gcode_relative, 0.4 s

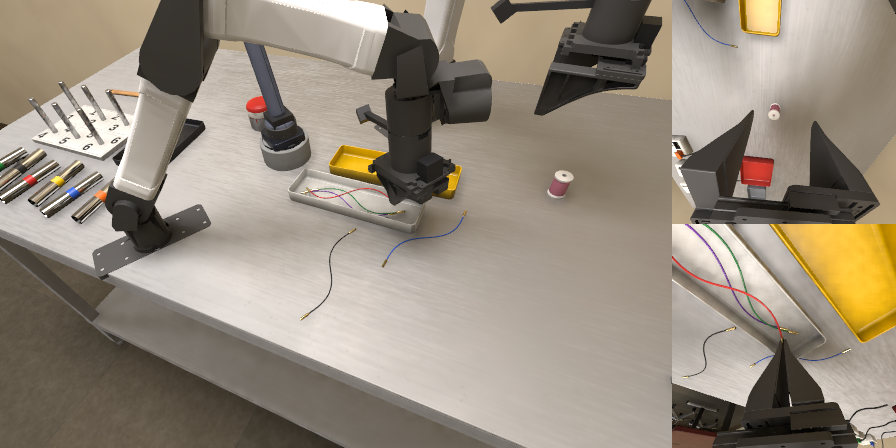R 270 69 45, 12 0 -99, -3 100 0, 2. L 328 304 167, 0 -2 -100, -48 88 -2, 75. Camera 619 -213 478, -61 30 -74, 52 85 -9

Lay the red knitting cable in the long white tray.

T1 G91 G1 X4.2 Y4.5 Z-23.9 A-0.3 B-0.2 C0.0 S17.4
